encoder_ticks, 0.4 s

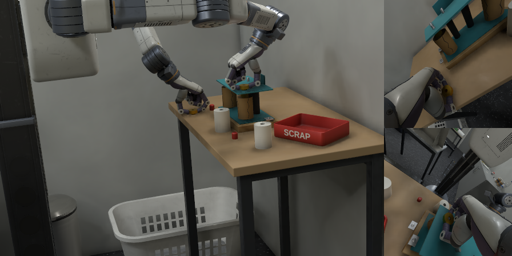R joints 89 5 -108 49 -53 102 44, 547 -48 112, 0 0 -100, -100 4 0, 11, tips 19 28 106, 18 65 107, 6 44 65, -10 40 58, -21 40 53. L joints 81 48 -124 126 18 -67 106, 439 177 -2, 0 0 -100, -100 -1 0, 13, tips 17 -27 107, 18 -65 107, 7 -45 62, -10 -43 56, -22 -42 51. Torso joints 698. Base. Camera -4 -1795 540, 21 94 -28, 97 -24 -8
3056,2102,817,2601,1447,3210,2551,11,19,28,106,18,65,107,6,44,65,-10,40,58,-21,40,53,2971,2599,638,3480,2248,1286,3253,13,17,-27,107,18,-65,107,7,-45,62,-10,-43,56,-22,-42,51,698,0,0,2048

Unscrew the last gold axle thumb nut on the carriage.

3112,2031,732,2711,1249,3270,2092,0,19,43,100,21,48,99,6,45,63,-10,41,57,-21,40,52,2974,2602,638,3483,2250,1286,3252,0,17,-32,105,19,-58,104,7,-45,62,-10,-43,56,-21,-41,52,697,0,0,2048
